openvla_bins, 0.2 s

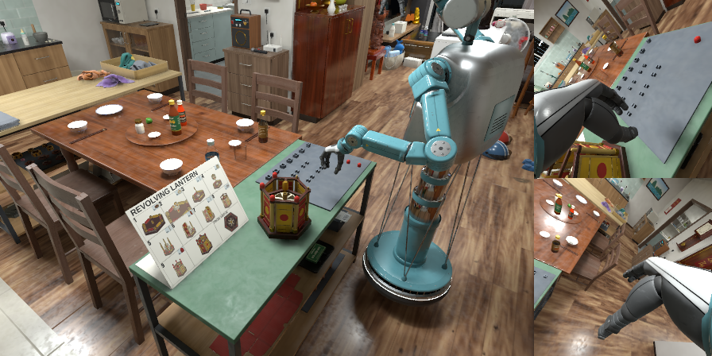R 587 -775 1583, 1 83 55, -62 -43 66, 96, tips 15 -12 123, 21 106 124, 4 106 125. L 270 -41 1412, -5 84 55, 58 47 -67, 38, tips 15 -20 124, 21 -73 125, 4 -73 125. Base. Camera 927, 0 -83 -55

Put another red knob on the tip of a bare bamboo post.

128 128 128 128 128 128 255 128 128 128 128 128 128 128 128 128 148 121 157 127 153 143 100 128 128 128 128 128 128 128 128 128 128 128 128
